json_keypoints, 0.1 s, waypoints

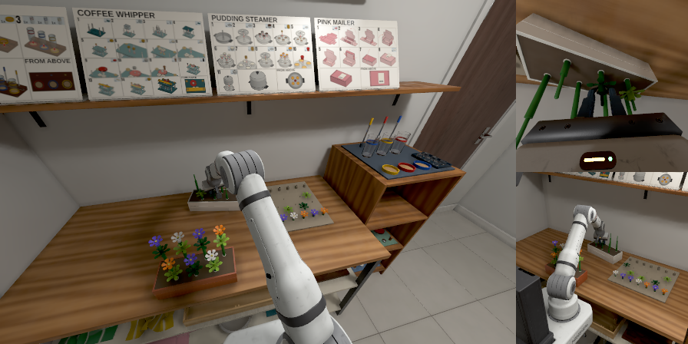R 786 219 134, 48 15 -86, -30 95 -1, 26. Base. Camera 12 132 765, 81 -18 -56, -21 -98 0
{"arm": {"points": [728.4, 201.7, 238.0, 793.3, 197.3, 134.6, 779.3, 241.0, 134.1]}, "base": [0.0, 0.0, 0.000]}

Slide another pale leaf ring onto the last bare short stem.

{"arm": {"points": [699.3, 190.9, 262.6, 764.1, 185.6, 159.2, 750.1, 229.3, 158.4]}, "base": [0.5, 0.0, 0.000]}
